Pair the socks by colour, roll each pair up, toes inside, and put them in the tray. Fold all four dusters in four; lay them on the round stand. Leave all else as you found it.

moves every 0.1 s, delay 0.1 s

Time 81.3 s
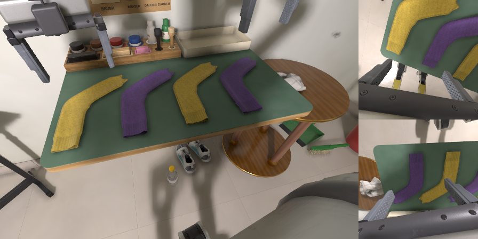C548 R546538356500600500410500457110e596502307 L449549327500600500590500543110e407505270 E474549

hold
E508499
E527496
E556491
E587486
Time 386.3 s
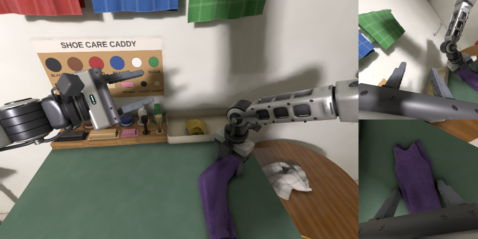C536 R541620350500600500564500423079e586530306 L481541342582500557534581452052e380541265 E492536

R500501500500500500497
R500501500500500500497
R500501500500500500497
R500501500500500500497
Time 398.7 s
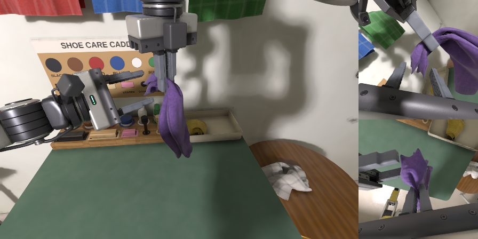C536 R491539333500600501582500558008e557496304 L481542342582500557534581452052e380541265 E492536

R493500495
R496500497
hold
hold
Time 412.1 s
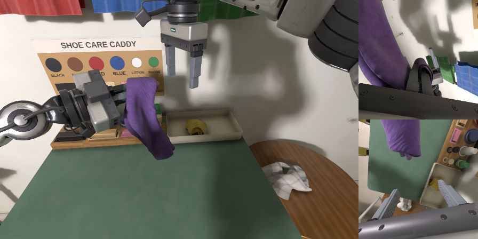C536 R500544355500600500442500582085e553507310 L481542342582500558450450571004e380542265 E492536

L500500500472500480500
L500500500472500480500
L500500500472500480500
L500500500472500480500
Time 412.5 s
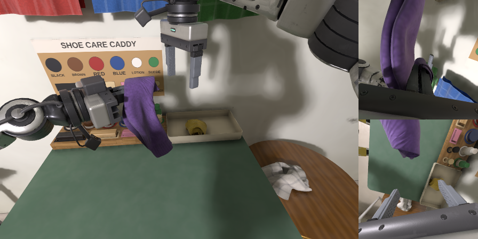C536 R500544355500600500443500582085e553507310 L481542342582500557443500582004e380542265 E492536

L500500500473500480500
L500500500473500480500
L500500500472500480500
L500500500472500480500
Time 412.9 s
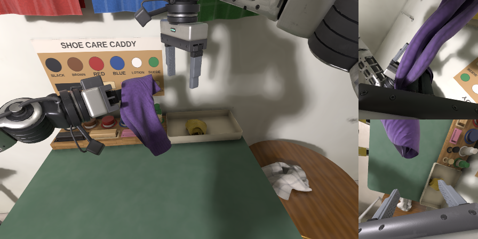C536 R500544355500600500443500582085e553507310 L481542342582499558452556568004e380542265 E492536

L500500500472500480500
L500500500473500481500
L500500500478500485500
L500500500484500489500
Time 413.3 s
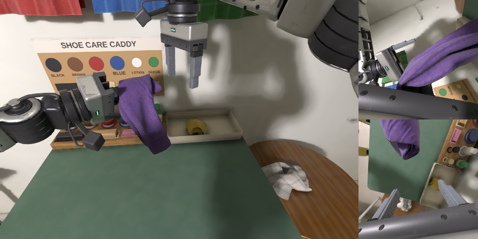C536 R500544355500600500443500582085e553507310 L481542342582500558470585543004e380542265 E492536

L500500500491500494500
hold
hold
hold
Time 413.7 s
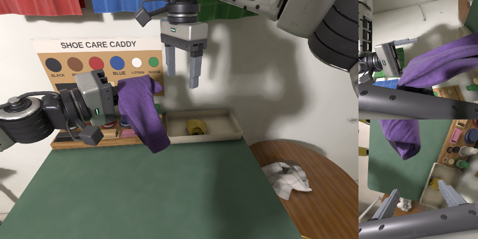C536 R500544355500600500443500582085e553507310 L481542342582500558477592532004e380541265 E492536

hold
L500500500495500495500
L500500500488500491500
L500501500480500486500
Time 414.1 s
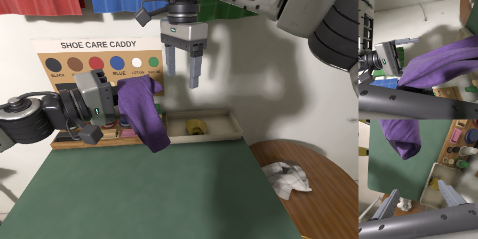C536 R500544355500600500442500582085e553507310 L481542342582500558481594528004e380541265 E492536

L500500500475500482500
L500500500473500480500
L500500500472500480500
L500500500472500480500
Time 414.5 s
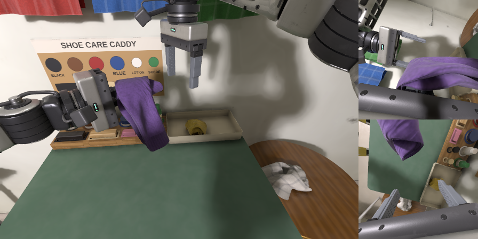C536 R500544355500600500443500582085e553507310 L481542342582500558507599491004e380542265 E492536

L500500500473500480500
L500500500473500480500
L500500500472501481500
L500499500472501481500
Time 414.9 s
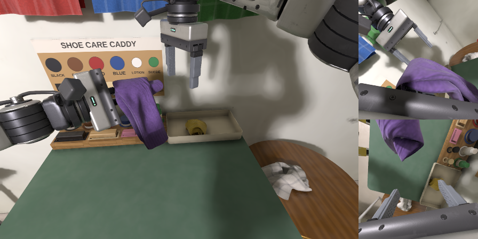C536 R500544355500600500443500582085e553507310 L481542342582500558534581452004e380542265 E492536

L500500500473500480500
L500500500473500480500
L500500500473500480500
L500500500473500481500
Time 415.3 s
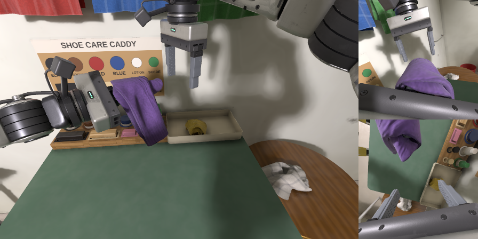C536 R500544355500600500443500582085e553507310 L481542342582499558554535424004e380542265 E492536

L500500500472500481500
L500500500472500480500
L500500500473500480500
L500500500473500480500
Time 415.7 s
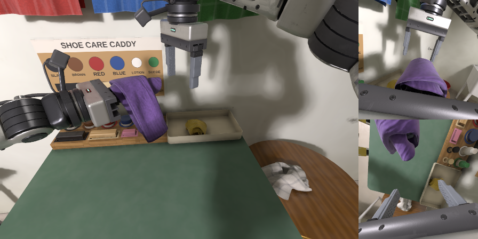C536 R500544355500600500443500582085e553507310 L481542342582500558557485419004e380542265 E492536

L500500500473500481500
L500500500473500481500
L500500500472500480500
L500500500472500480500
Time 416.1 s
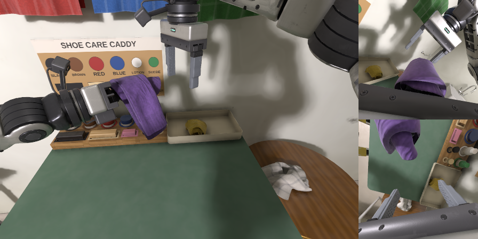C536 R500544355500600500443500582085e553507310 L481542342582500558548444433004e380541265 E492536

L500500500473500480500
L500500500473500480500
L500500500473500480500
L500500500473500480500e499493502
